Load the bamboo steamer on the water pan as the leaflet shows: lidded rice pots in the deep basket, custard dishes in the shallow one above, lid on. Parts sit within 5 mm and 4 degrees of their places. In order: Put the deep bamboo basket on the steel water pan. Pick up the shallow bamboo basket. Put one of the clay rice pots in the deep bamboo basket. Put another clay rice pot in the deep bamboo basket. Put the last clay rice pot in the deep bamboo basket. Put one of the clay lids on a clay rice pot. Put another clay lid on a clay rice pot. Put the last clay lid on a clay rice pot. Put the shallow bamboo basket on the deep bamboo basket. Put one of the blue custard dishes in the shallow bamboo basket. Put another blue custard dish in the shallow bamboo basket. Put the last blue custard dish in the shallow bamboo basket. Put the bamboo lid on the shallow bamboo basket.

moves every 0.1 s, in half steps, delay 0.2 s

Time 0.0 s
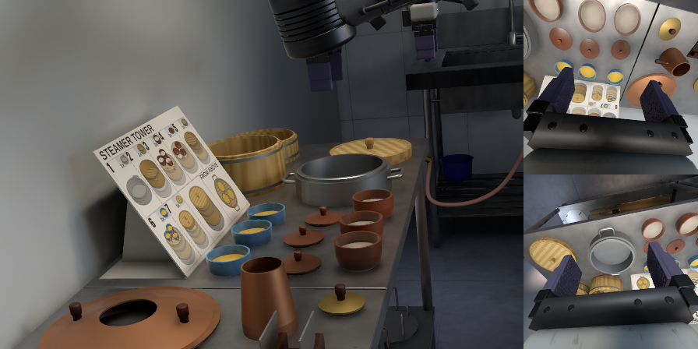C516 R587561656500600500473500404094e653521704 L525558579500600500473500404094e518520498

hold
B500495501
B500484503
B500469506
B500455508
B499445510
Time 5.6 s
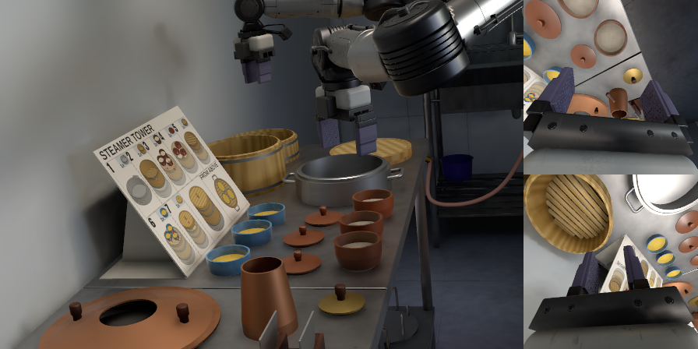C516 R490573701500600500570500428036e572531702 L531588565500600500554500416094e551537486

R500542500e500544500 L500542500e500544500
R500542500e500542500 L500542500e500542500
R500544500e500542500 L500544500e500544500
R500544500e500544500 L500544500e500544500
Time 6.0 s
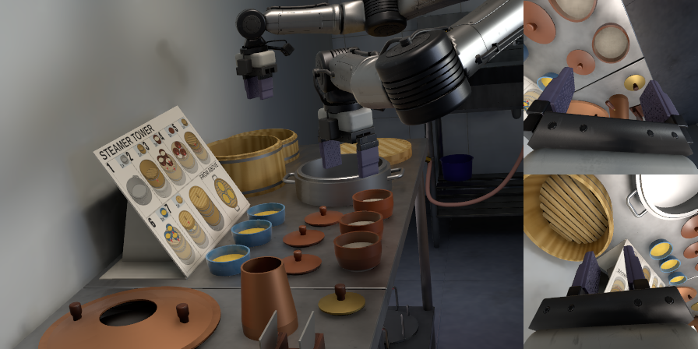C516 R490583701500600500570500428036e572540702 L531598565500600500554500416094e551546486

R500542500e500544500 L500542500e500544500
R500542500e500544500 L500542500e500544500
R500540500e500542500 L500542500e500542500
R500542500e500542500 L500542500e500542500
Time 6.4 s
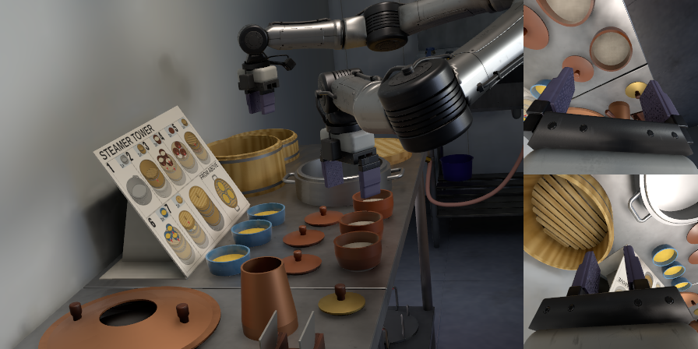C516 R490592701500600500570500428036e572549702 L531607565500600500554500416094e551555486

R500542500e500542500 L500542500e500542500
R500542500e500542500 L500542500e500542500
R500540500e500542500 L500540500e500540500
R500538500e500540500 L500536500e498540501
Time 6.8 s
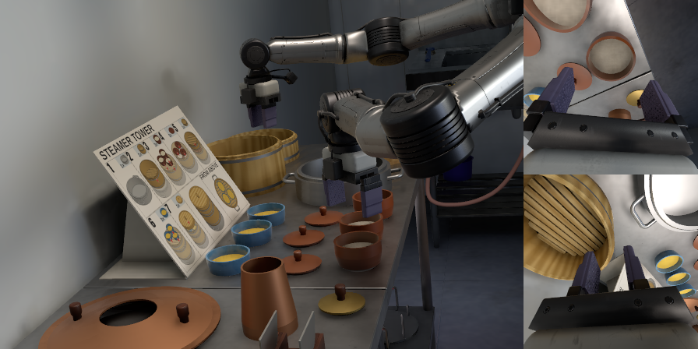C516 R490601701500600500570500428036e572558702 L531616565500600500554500416094e551564486

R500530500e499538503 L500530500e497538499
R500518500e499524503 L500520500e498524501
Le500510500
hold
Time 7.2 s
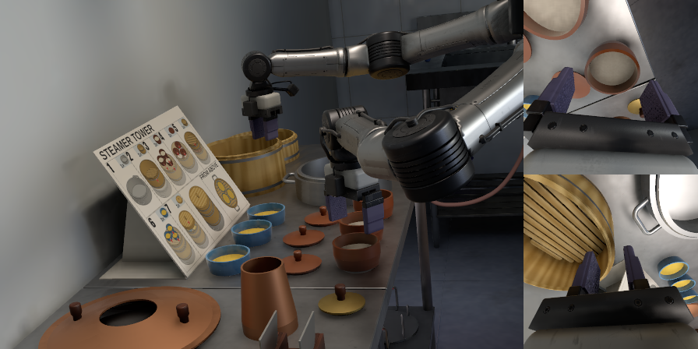C516 R490607701500600500570500428036e572566702 L531622565500600500554500416094e551572486

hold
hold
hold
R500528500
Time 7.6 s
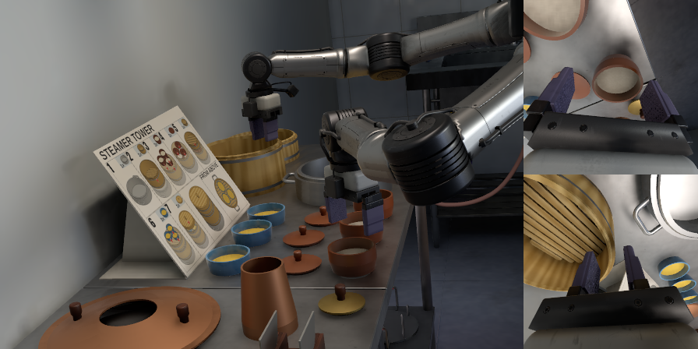C516 R490607701500600500570500428036e572565702 L531622565500600500554500416094e551572486

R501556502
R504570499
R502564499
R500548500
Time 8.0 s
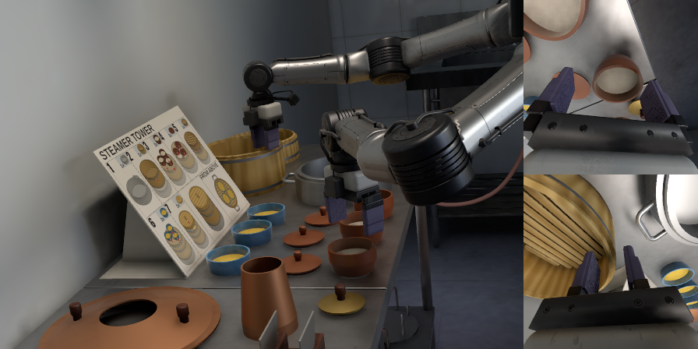C516 R490617701500600500570500429036e572570700 L531622565500600500554500416094e551572486

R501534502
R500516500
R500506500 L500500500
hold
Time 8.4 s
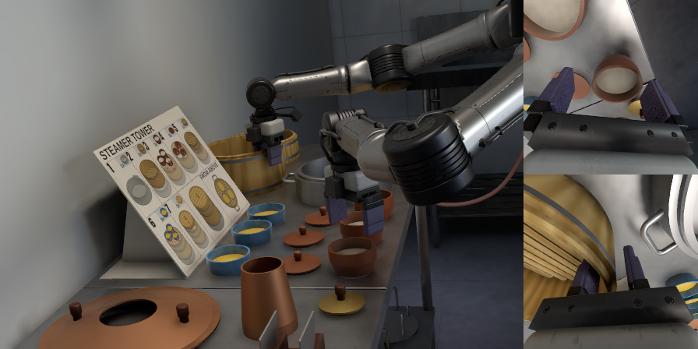C516 R491624701500600500570500428036e572573699 L531622565500600500554500416094e551572486

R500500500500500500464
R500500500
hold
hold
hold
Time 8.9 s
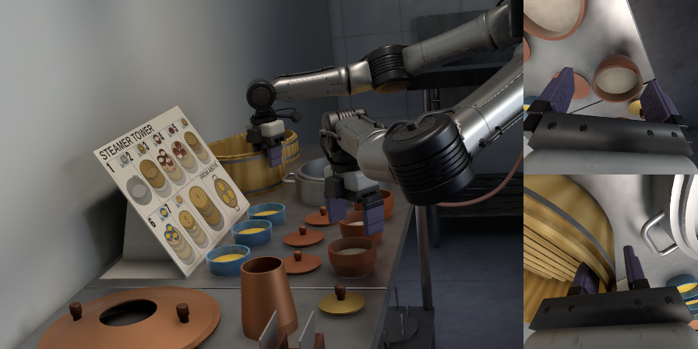C516 R491624701500600500570500428034e572573699 L531622565500600500554500416094e551572486

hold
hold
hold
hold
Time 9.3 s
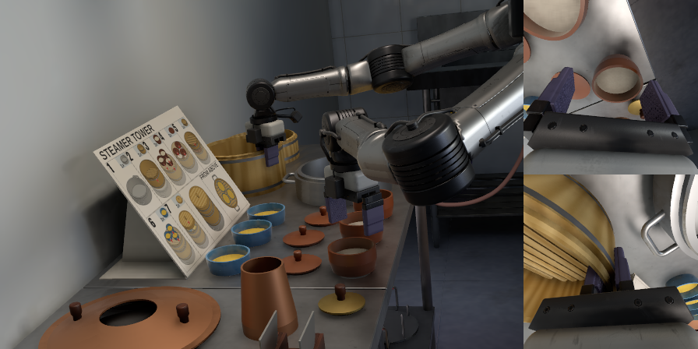C516 R490624701500600500570500428013e572573699 L531622565500600500554500416094e551572486

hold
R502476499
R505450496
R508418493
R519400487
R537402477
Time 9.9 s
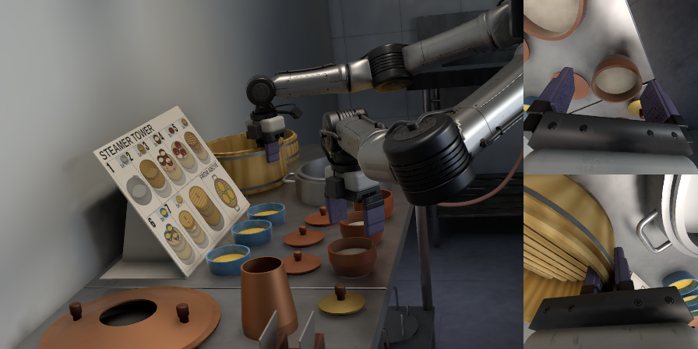C516 R492618700501600499570498428013e573570702 L531623565500600500554500416094e551572486

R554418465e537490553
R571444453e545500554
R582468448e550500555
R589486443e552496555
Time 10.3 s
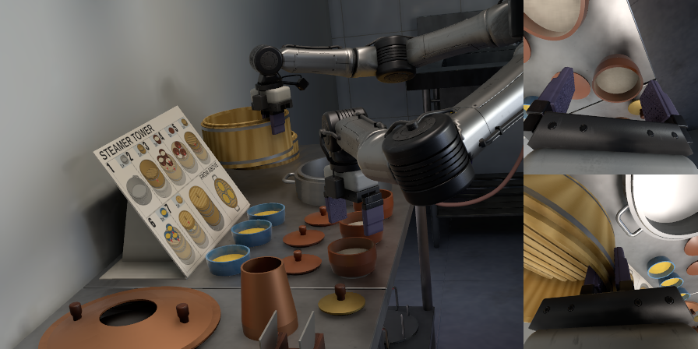C516 R500600694500600499570499428013e580568712 L531622565500600500554500416094e551572486

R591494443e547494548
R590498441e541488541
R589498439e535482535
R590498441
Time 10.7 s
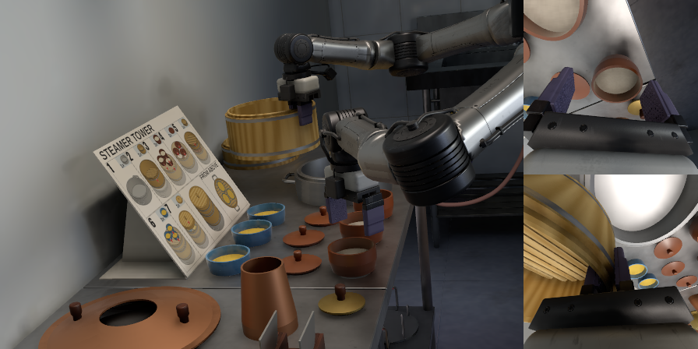C516 R519597682501600499570499428013e590567722 L531623565500600500554500416094e551572486

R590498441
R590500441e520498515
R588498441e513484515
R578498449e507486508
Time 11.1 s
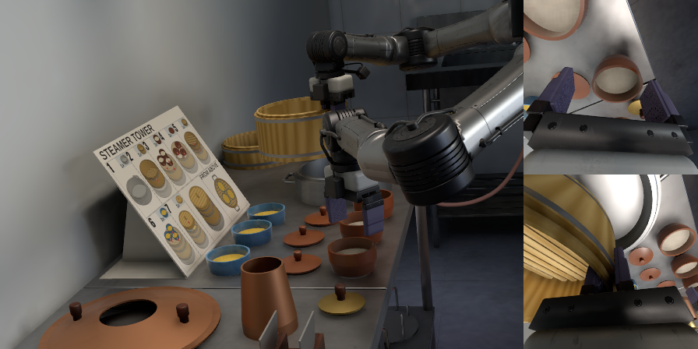C516 R538597670500600499570499428013e595567727 L531622565500600500554500416094e551572486

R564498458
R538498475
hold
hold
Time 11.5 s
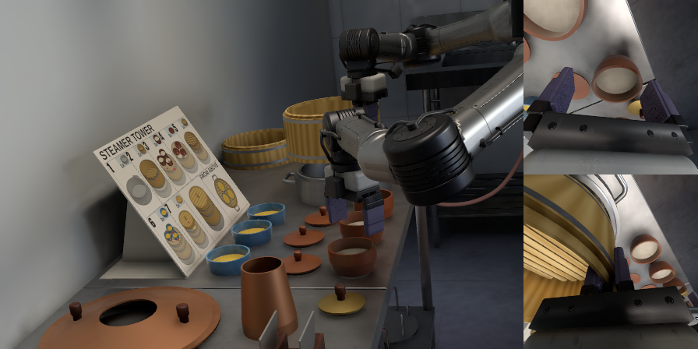C516 R554597660501600499570499428013e597565728 L531622565500600500554500416094e551572486

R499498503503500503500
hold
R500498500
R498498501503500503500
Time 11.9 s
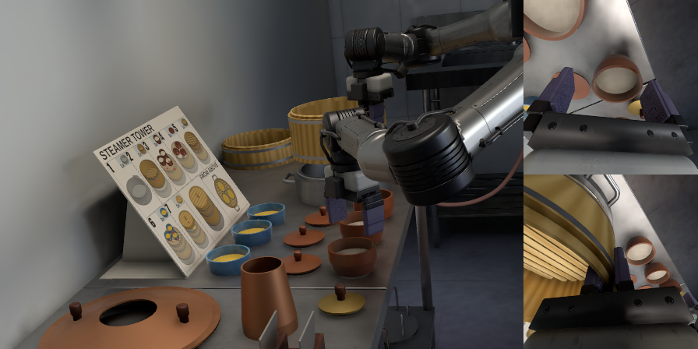C516 R554597660501600499570499429013e597566728 L531622565500600500554500416094e551572486

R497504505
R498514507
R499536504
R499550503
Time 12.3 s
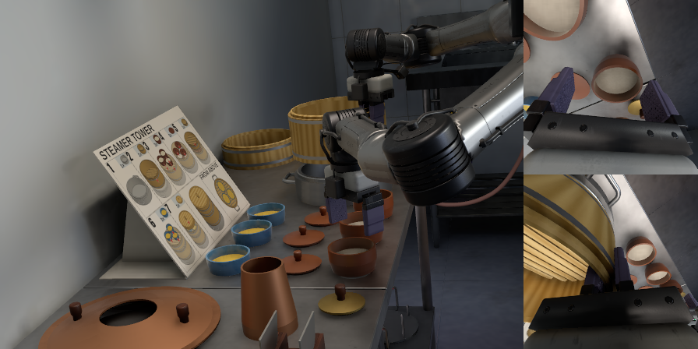C516 R554598660500600500570500429013e597566728 L531622565500600500554500416094e551572486

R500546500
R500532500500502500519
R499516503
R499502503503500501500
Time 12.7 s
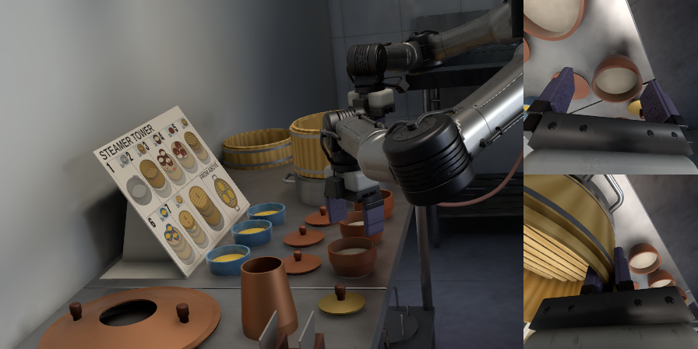C516 R554608660500600499570499429013e599571728 L531623565500600500554500416094e551572486

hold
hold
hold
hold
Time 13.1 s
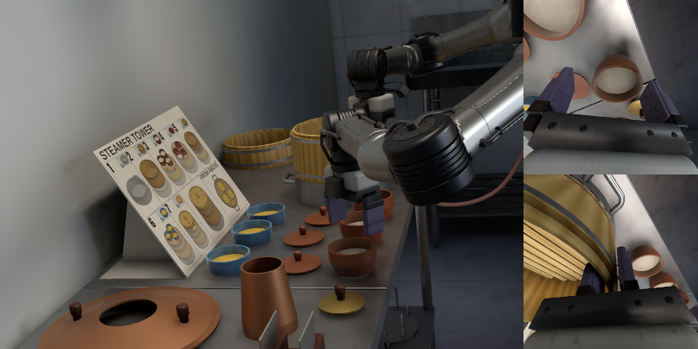C516 R554609660500600500570500428029e599571728 L531622565500600500554500416094e551572486

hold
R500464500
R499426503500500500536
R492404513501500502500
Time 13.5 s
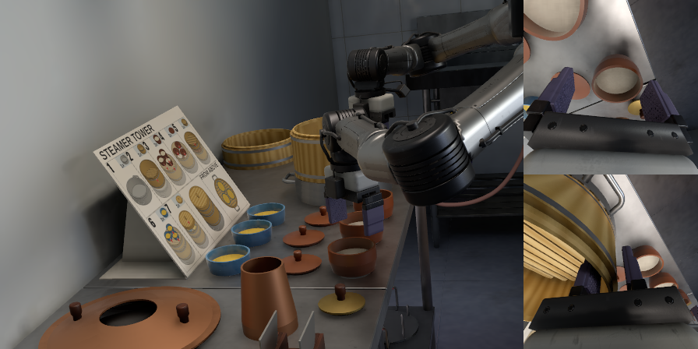C516 R554606660500600500570500428032e599570728 L531623565500600500554500416094e551572486

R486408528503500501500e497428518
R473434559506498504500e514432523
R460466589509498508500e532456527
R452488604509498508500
